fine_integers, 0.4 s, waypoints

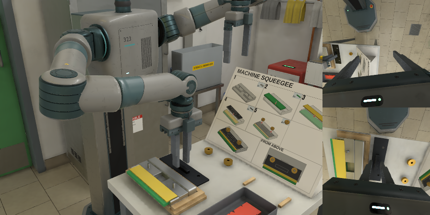R 491 -181 37, 0 0 -100, 22 98 0, 30. L 452 205 296, 0 0 -100, 0 100 0, 128. Base. Camera 1005 -836 579, -62 68 -39, 75 67 -2
49144,-18119,3745,-3416,-31202,-19,3000,45164,20464,29584,22,-31404,0,12800,0,0,0

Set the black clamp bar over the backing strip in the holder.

49141,-18152,2038,-3336,-31248,-59,3000,45163,20456,29585,28,-31416,0,12800,-5,8,5
